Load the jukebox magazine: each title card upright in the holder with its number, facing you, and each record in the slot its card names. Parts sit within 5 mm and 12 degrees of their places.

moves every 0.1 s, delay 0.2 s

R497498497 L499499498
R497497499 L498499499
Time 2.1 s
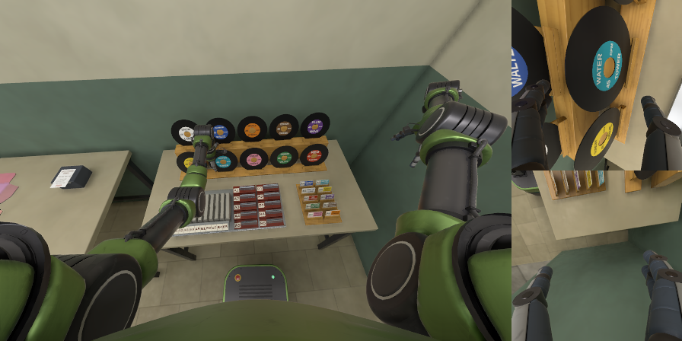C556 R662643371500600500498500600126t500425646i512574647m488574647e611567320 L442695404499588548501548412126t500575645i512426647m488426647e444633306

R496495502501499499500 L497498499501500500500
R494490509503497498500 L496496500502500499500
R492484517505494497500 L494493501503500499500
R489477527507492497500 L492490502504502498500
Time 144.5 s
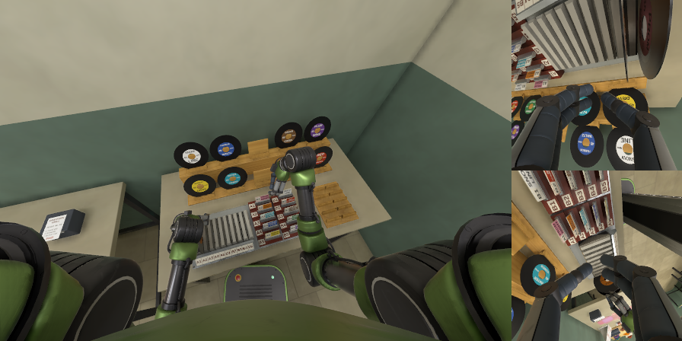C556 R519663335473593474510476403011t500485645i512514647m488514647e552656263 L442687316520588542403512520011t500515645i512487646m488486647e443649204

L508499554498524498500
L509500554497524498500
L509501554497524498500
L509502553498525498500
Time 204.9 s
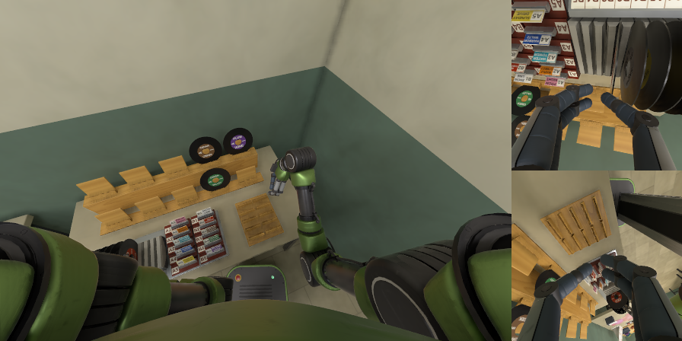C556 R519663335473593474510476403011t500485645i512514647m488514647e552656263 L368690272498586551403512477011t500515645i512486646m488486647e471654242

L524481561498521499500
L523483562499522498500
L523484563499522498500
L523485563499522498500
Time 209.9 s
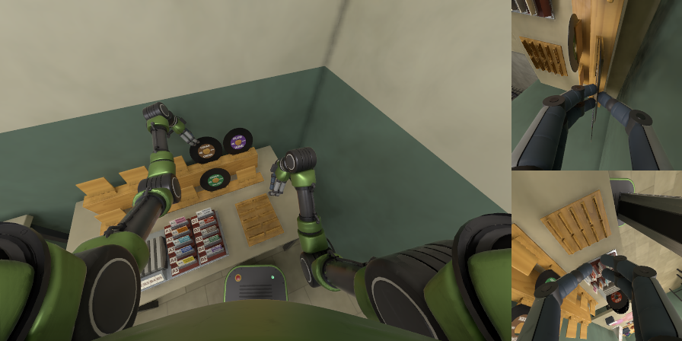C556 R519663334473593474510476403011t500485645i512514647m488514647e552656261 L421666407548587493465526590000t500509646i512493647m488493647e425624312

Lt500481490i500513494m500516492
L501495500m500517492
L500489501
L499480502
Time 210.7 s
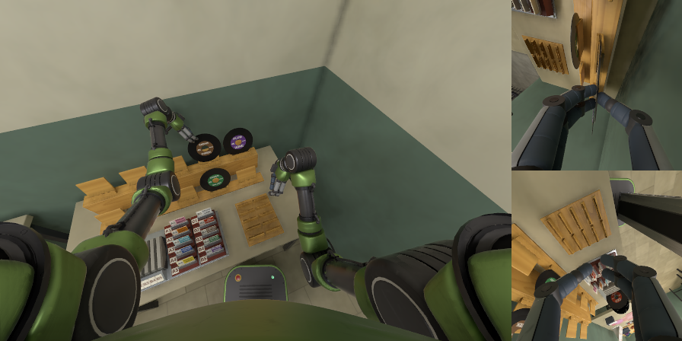C556 R519663334473593474510476403011t500485645i512514647m488514647e552656261 L421659407548588494465526590000t500507645i512493646m488494647e425622313

L496485447501489501500
L492492437502484501500
L489498433502480501500
L485504432502478501500
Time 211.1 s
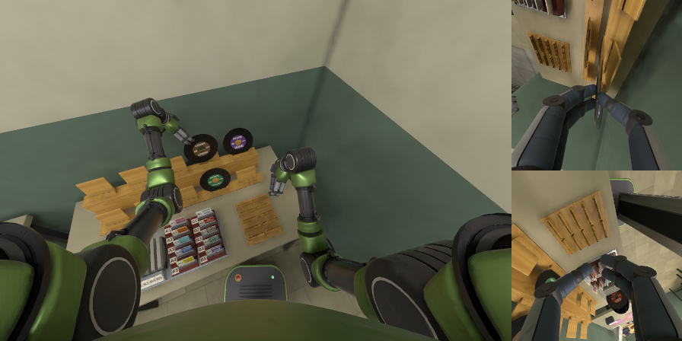C556 R519663334473593474510476403011t500485645i512514647m488514647e552656261 L420654395547588499457524587000t500507645i512493646m488494647e425630305

L482508433502477501500
L479512433502478501500
L477514434502478501500
L476515435502478501500
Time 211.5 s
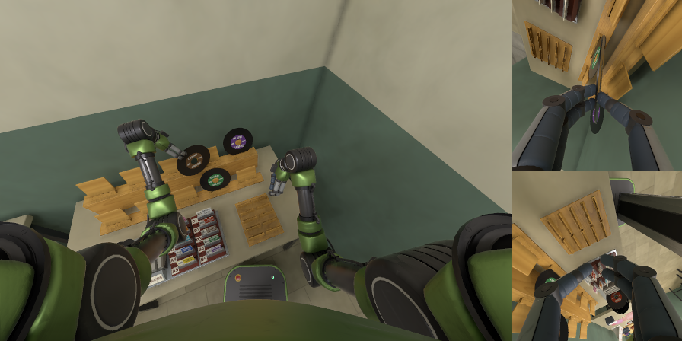C556 R519663334473593474510476403011t500485645i512514647m488514647e552656262 L413655371544588516433520572000t500507645i512493646m488494647e429648281

L475516436502478501500
L474517436502479501500
L474518437502479502500
L474518438502480502500
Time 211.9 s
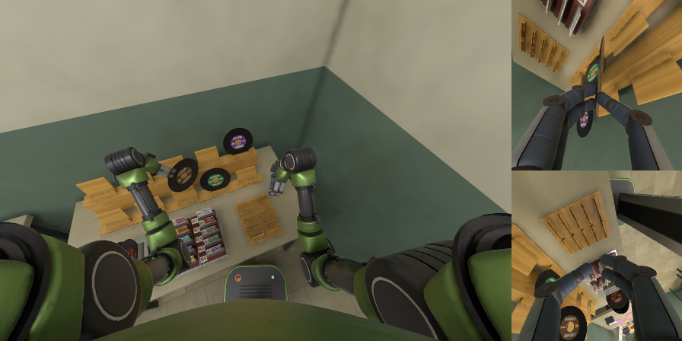C556 R519663334473593474510476403011t500485645i512514647m488514647e552656262 L405661350537588529417517553000t500507645i512493646m488494647e435655261

L474518438501479502500
L474518438501479502500
L474518438502479502500
L474517438502479502500
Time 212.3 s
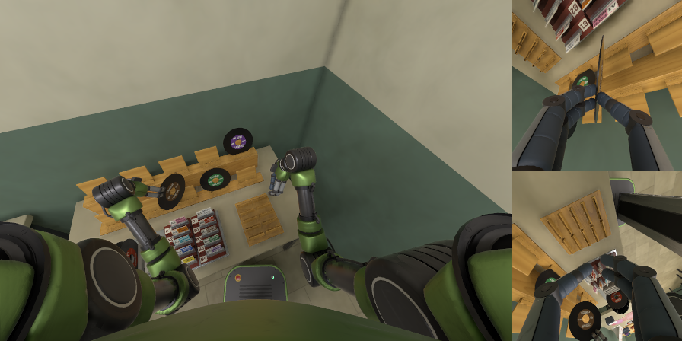C556 R519663335473593474510476403011t500485645i512514647m488514647e552656262 L395667329527588539406515531000t500507645i512493646m488494647e445658244

L474517438502479502500
L475516438501479502500
L475516437501479502500
L476516437501478502500
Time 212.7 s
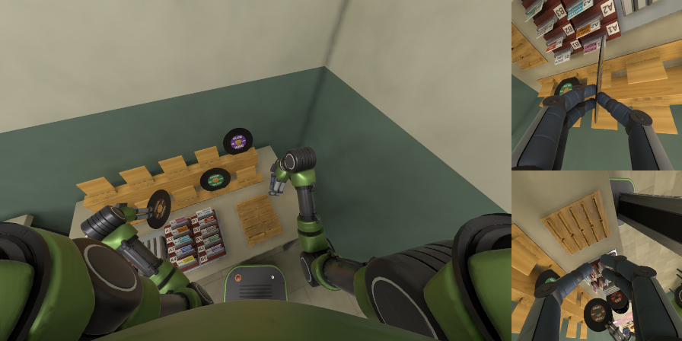C556 R519663335473593474510476403011t500485645i512514647m488514647e552656263 L385673309515587546401513508000t500507645i512493646m488494647e458656234

L477515436502478503500
L479514436502480503500
L481513438501483502500
L485512444500487501500
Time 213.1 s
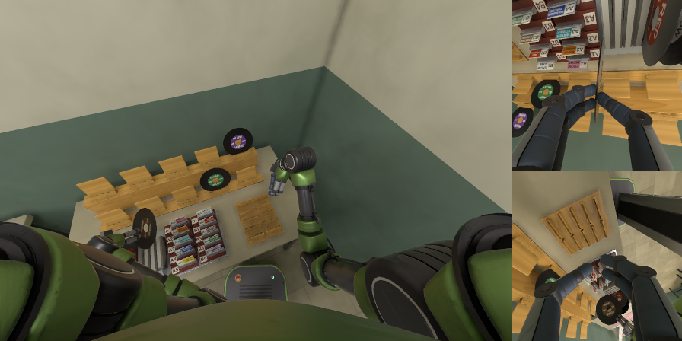C556 R519663335473593474510476403011t500485645i512514647m488514647e552656263 L377678288501586550402510483000t500507645i512493646m488494647e471653234

L489510453500491501500
L493509466500495501500
L496507479
L498505489
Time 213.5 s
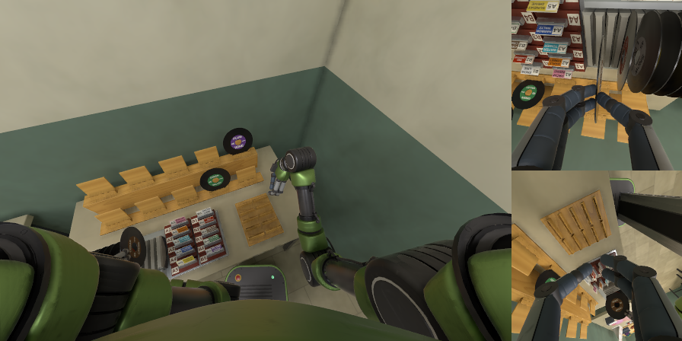C556 R519663335473593474510476403011t500485645i512514647m488514647e552656263 L373682272494586551405510472000t500507645i512493646m488494647e476652239

hold
hold
hold
hold
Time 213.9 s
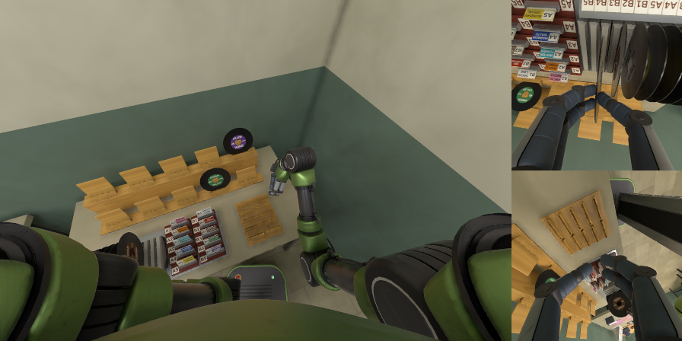C556 R519663335473593474510476403011t500485645i512514647m488514647e552656263 L372684269493586550405509471000t500507645i512493646m488494647e477652242

hold
hold
L500500500
Lt500483491i500514493
hold
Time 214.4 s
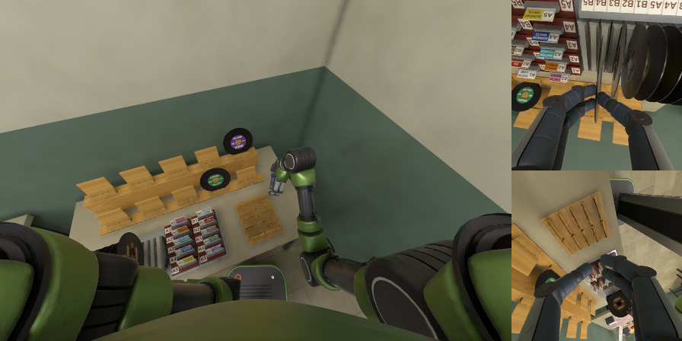C556 R519663335473593474510476403011t500485645i512514647m488514647e552656263 L372684269493586550405509471000t500507645i512493646m488494647e477652242

hold
L496502496500501501500
L493505493500502502500
L493509493
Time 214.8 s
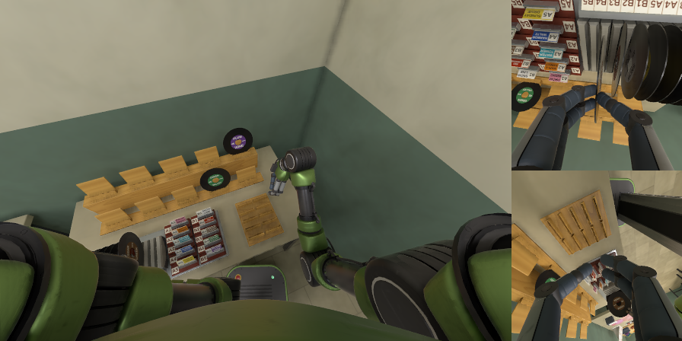C556 R519663335473593474510476403011t500485645i512514647m488514647e552656263 L372684269493586550405509471000t500507645i512493646m488494647e477652242

L496512495
L499517498
L501521499
L502526500
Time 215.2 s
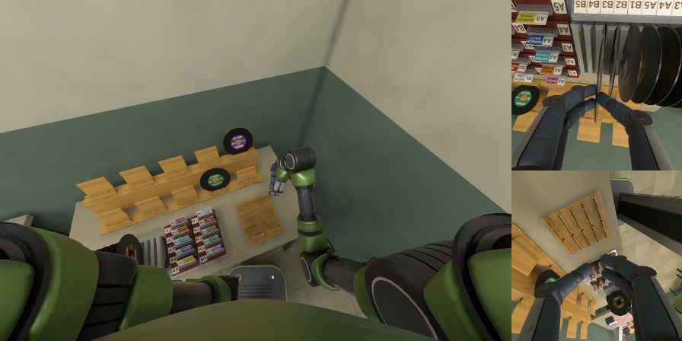C556 R519663335473593474510476403011t500485645i512514647m488514647e552656263 L370688267492586550404508472000t500507645i512493646m488494647e476652243

L502527500
L502524500
L502519499
L502511499
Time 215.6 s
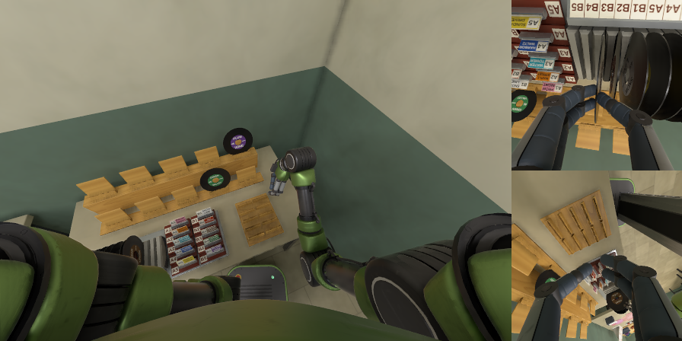C556 R519663335473593474510476403011t500485645i512514647m488514647e552656263 L370696268492586550404508473000t500507645i512493646m488494647e477652243

L501505499
L501501499
hold
hold
